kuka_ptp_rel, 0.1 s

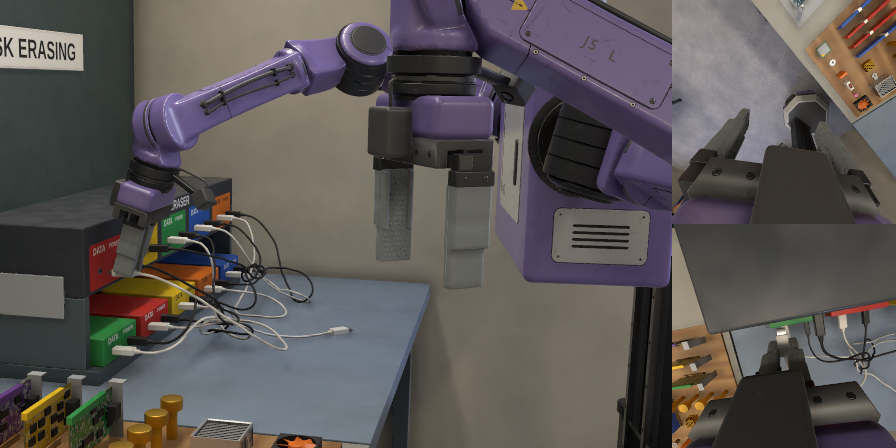R joints 114 -2 44 58 -37 -69 73, 657 -30 1027, 28 -4 -96, -12 -99 0, 16. L joints 103 118 106 121 -10 -160 104, 256 523 1161, 0 0 -100, 48 -88 0, 94. Torso joints 815. Base. Camera 281 1201 1292, 7 -99 -16, -100 -7 2

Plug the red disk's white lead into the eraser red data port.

R: PTP_REL {A1 -0.49, A2 -0.30, A3 0.05, A4 -1.06, A5 0.21, A6 -0.34, A7 -0.38}
R: GRIP(0.0)
